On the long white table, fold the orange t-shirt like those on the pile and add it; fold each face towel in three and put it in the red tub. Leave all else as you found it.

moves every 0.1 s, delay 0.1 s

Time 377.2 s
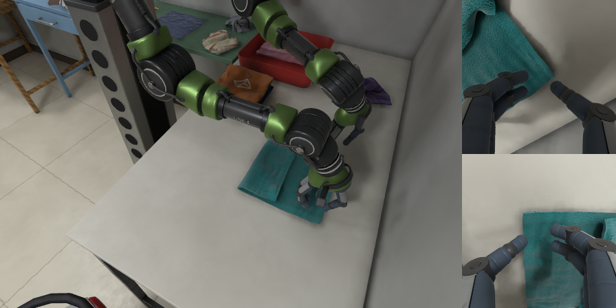C549 R555647342500600500407500537029t500477645i512522646m488522646e464584391 L581643390500600500597500523028t500523646i512478647m488478647e515565455

R501501500 L502508497500539500500
R501502501 L502508498499533500500
L501507498499529500500
R501501500 L501506499499523500500
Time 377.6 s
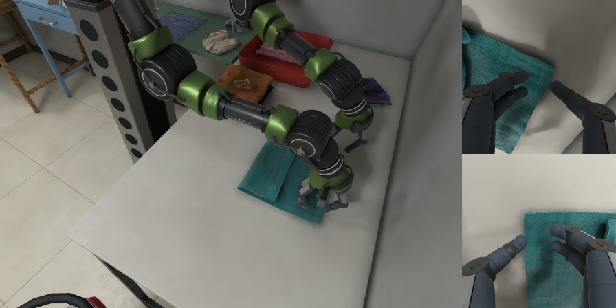C549 R556648341500600500407500537029t500477645i512522646m488522646e464584391 L582646389500600501597501477028t500523646i512478647m488478647e515569460

L501504500499518500500
R500500500 L500503501500511500500
L500501501500506500500
hold
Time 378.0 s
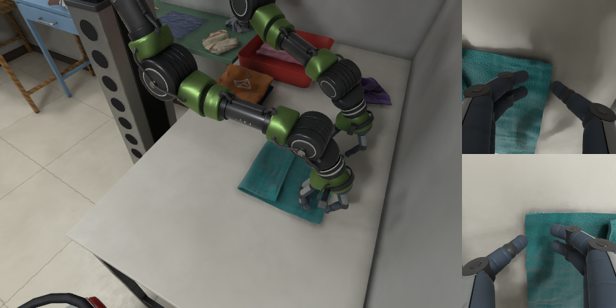C549 R556648341500600500407500537029t500477645i512522646m488522646e465583390 L582648388500600500590501456028t500523646i512478647m488478647e515570462

hold
hold
R500501501 L499502502
R500504502 L498504502
R500508502 L498508502
